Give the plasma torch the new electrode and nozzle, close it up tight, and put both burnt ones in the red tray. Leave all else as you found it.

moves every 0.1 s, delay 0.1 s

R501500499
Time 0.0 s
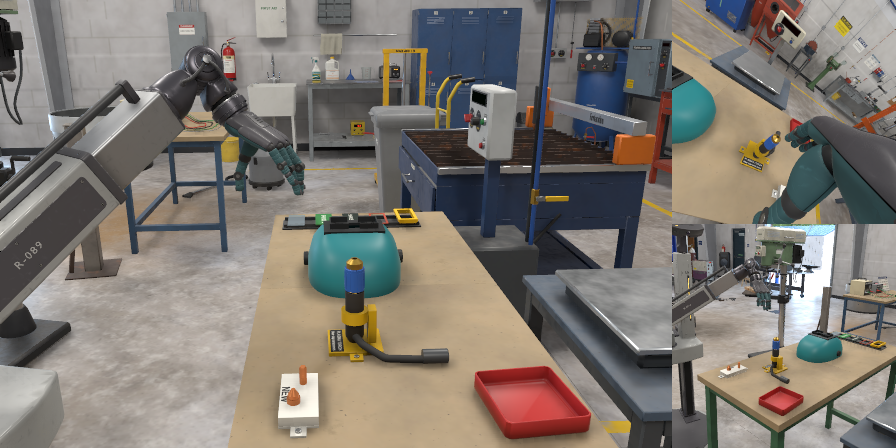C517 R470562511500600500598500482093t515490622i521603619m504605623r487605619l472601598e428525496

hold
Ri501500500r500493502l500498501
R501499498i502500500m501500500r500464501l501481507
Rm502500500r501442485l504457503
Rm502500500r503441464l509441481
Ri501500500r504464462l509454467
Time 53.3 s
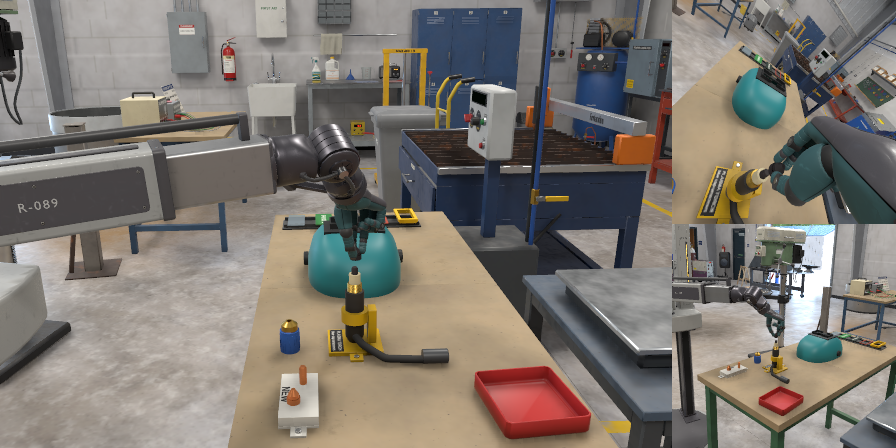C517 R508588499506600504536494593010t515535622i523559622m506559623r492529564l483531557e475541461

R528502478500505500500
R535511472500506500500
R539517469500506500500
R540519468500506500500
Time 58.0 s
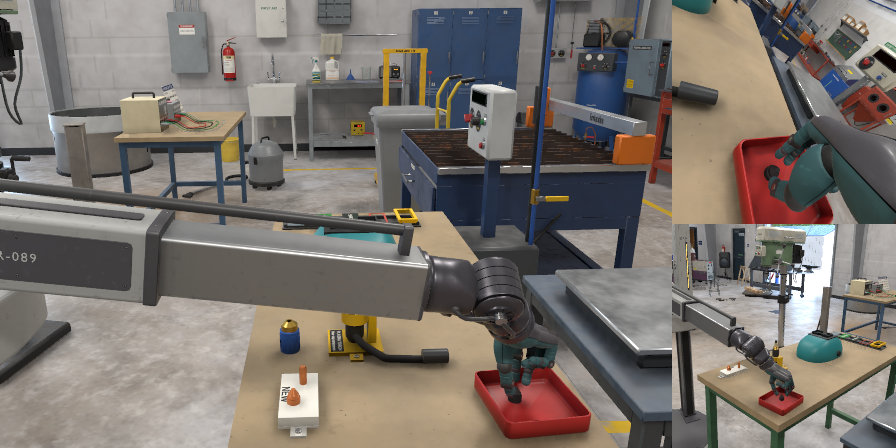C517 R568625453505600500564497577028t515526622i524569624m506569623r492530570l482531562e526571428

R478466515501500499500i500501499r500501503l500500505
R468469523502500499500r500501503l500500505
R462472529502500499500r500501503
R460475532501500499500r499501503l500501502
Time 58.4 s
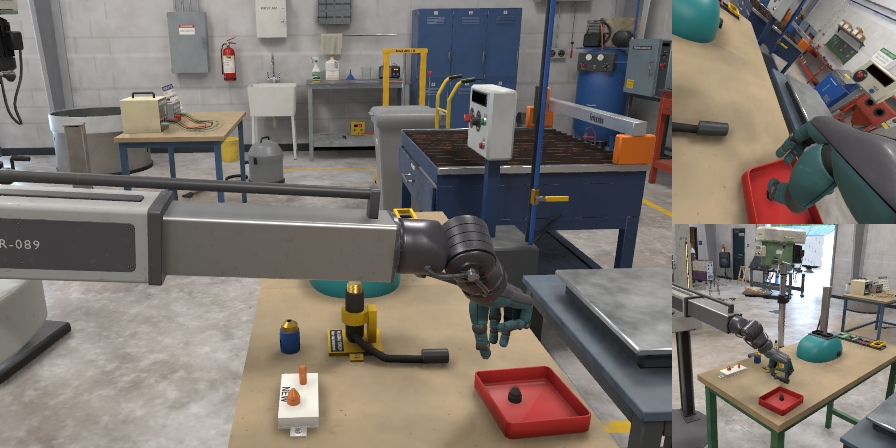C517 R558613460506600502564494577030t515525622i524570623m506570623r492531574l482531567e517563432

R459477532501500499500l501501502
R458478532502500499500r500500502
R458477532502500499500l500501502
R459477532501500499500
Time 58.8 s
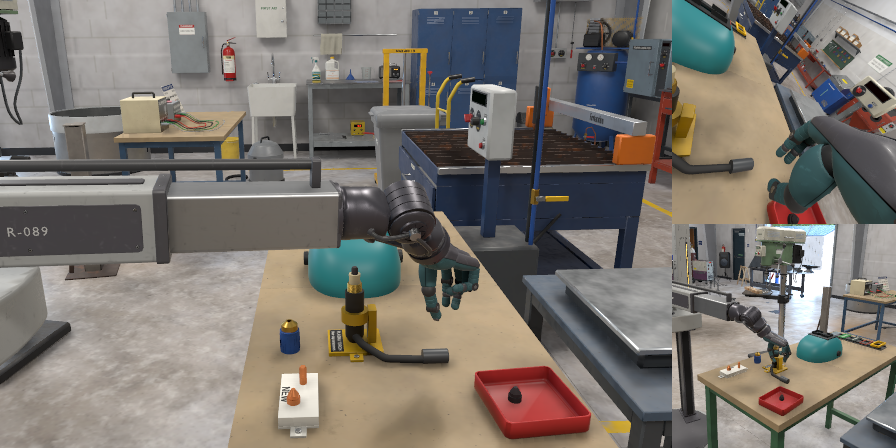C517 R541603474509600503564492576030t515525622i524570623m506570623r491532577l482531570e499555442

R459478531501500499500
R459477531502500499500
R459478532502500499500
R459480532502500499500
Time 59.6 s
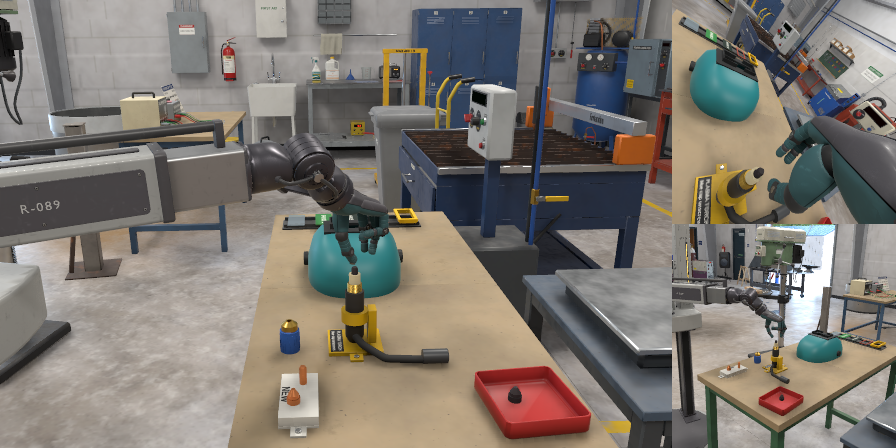C517 R508590499513599506564487575030t515525622i524570623m506570623r492531578l481532571e464545463

R497511502
hold
R501502499
hold
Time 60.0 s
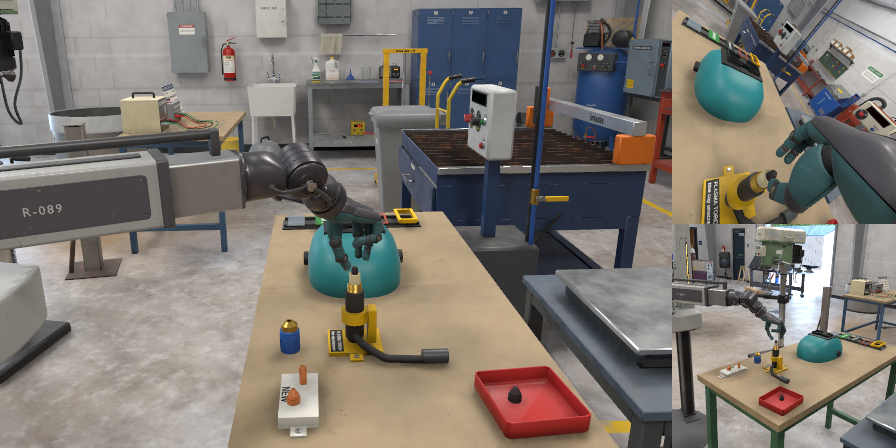C517 R507594500512599507564486575030t515525622i524570623m506570623r492531578l481532571e463547463

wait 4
R501500498
hold
hold
hold
R500504497t500504500i500499500m500496500
R499507495t500505500i500497500m500494500
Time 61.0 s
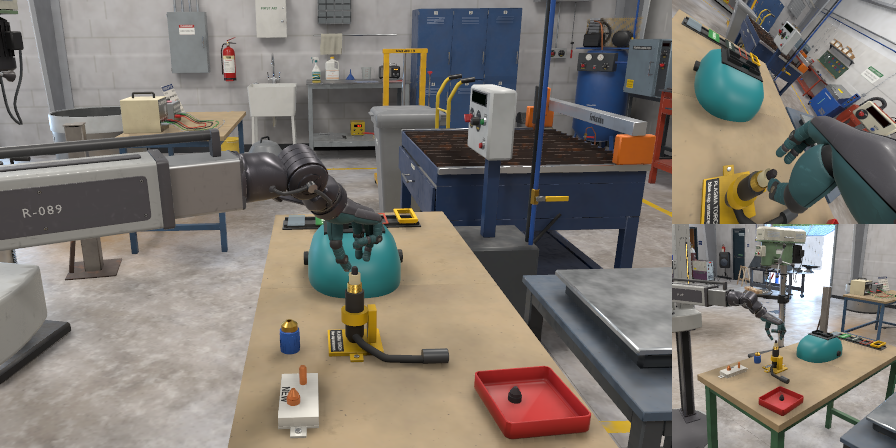C517 R507594500512599507564486575030t515525622i524570623m506570623r492531578l481532571e463548463

R499509495t500505500
R500509497t500504500i500497500m500496500
R501506499t500503500i500497500
Ri500497500
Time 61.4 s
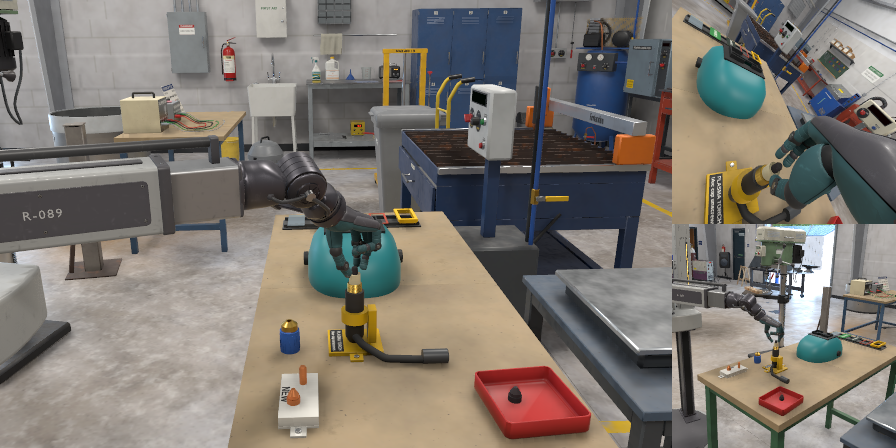C517 R507597499512599507564487576020t515531622i524567623m506564623r492531578l481532571e463550462

Ri500497500
Rt500504499i500499500m500498499l501500500
Rt500501500m500498500
Rt500504500i500497500m500495500
hold
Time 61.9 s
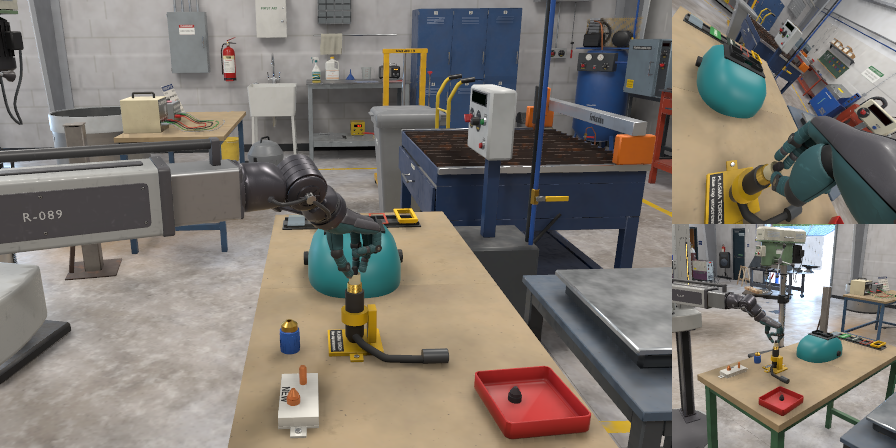C517 R507598499512599507564487575013t515534622i524564623m506561623r492531578l482532570e463551462

Rt500504500i500496500m500495500
Rt500504500i500496499m500495500
Rt500504500i500496499m500495500
Rt500502499i500499500m500499499
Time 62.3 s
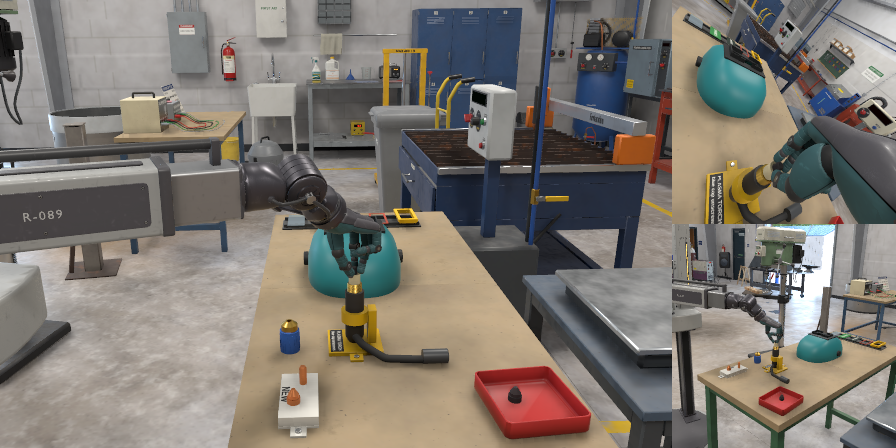C517 R507598499512599507564486575005t515537622i524560622m506555623r492531578l482532570e463551462

Rt501506497i499498500m500498498r500499497l501500498
Rr500499496l501499497
Ri499496499m500497499r500499496l501499496
R500499499r500499496l501499496
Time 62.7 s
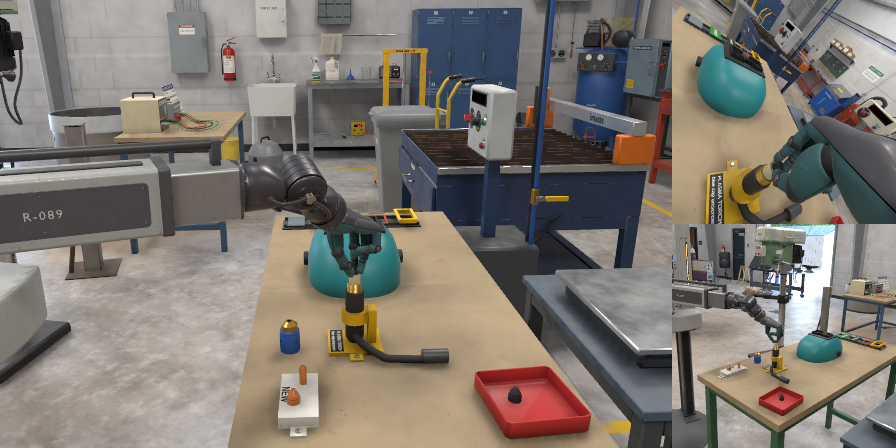C517 R507598499512599507564487575004t515538621i524560622m506554622r492531575l482531568e463551462

R500498499r500499496
Rr500499496l501500497
R501497498
R501496498r500500497l501501498
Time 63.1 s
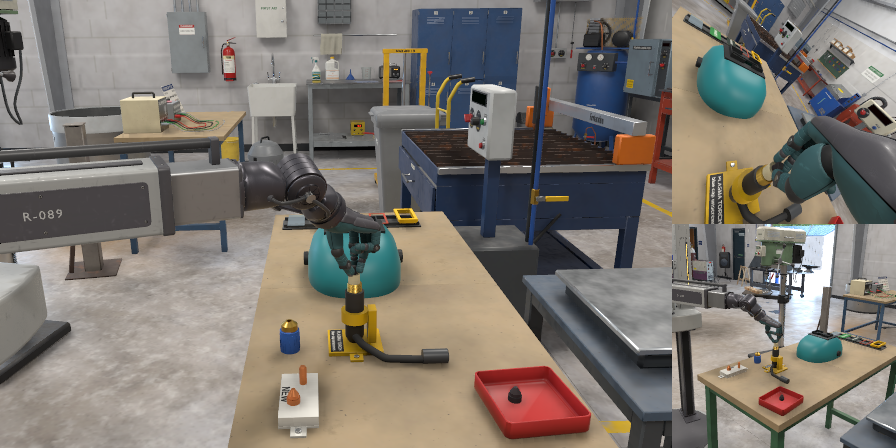C517 R507597499512599507564487575004t515538621i524559622m506554623r492529571l483530563e463550462

R501496499
R501496499
R500497499
hold
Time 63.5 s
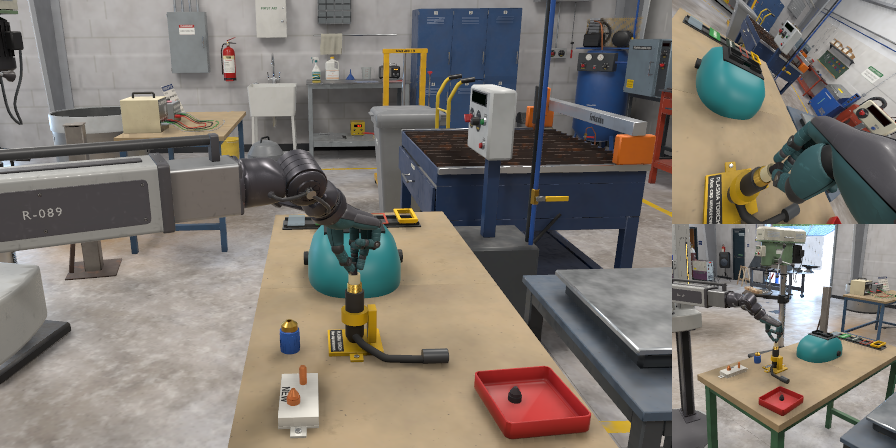C517 R507595499513599507564486575004t515538621i524559622m506554623r492530569l483531562e463549462

hold
R501500499
R501498499
R501491499
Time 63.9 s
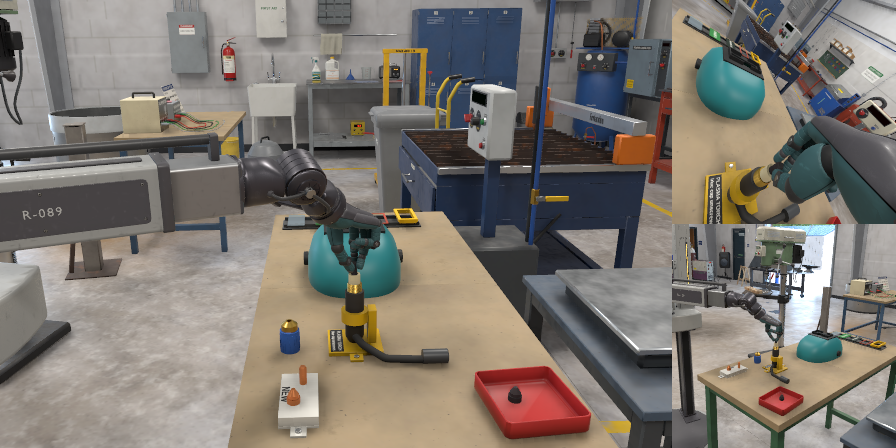C517 R507595499512599507564486575004t515538621i524559622m506554623r492530569l483531561e463549462

R501483498
R502478497
R505478495
R511485489
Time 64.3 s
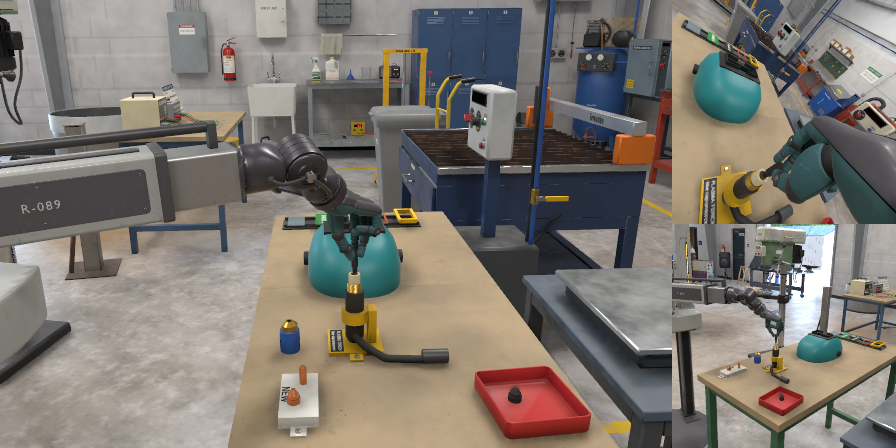C517 R507589498512599507564487575004t515538621i524559622m506554623r492530569l483531561e463544462

R519492483
R528502475
R535508469
R539514464
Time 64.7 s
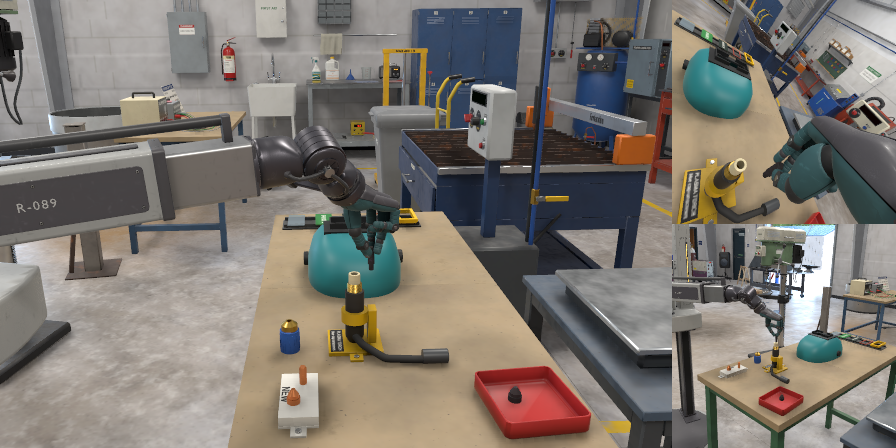C517 R516587491512599507564487576004t515538621i524559622m506554623r492530569l483531561e470541457

R539516463
R540516463500500499500
R540516463
R540517463
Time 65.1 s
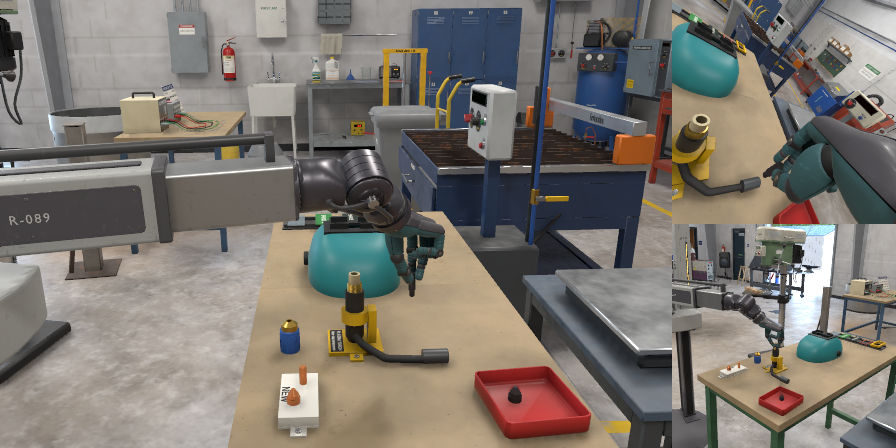C517 R533593476513599507564486576004t515538621i524559622m506554623r492530569l483531561e485546445

R540517463
R540517464
R540516464
R539517464
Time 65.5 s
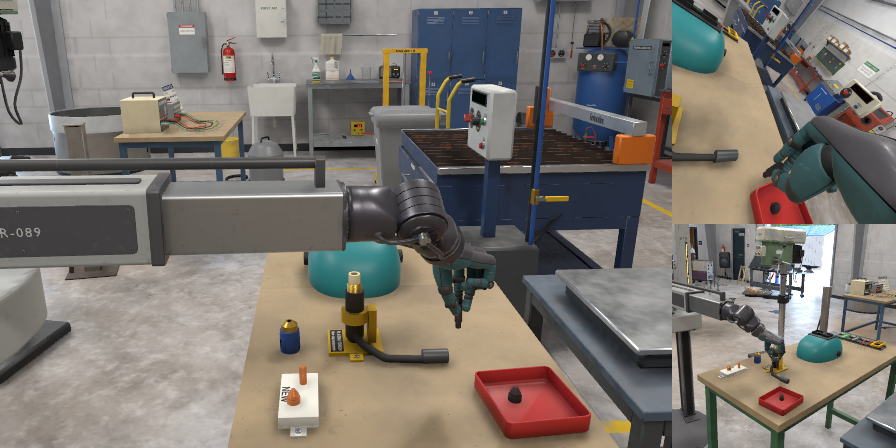C517 R549601461513599508564486576004t515538621i524559622m506554623r492530569l483531561e501553433

R539518464
R537520466
R532522470
R521523479
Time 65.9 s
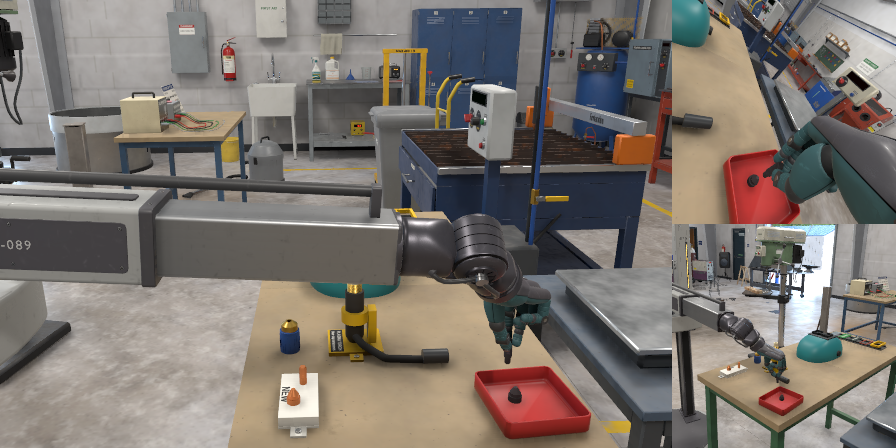C517 R565609447513599508564486576004t515538621i524559622m506554623r492530569l483531561e518559421

R511519488
R504511495
hold
hold
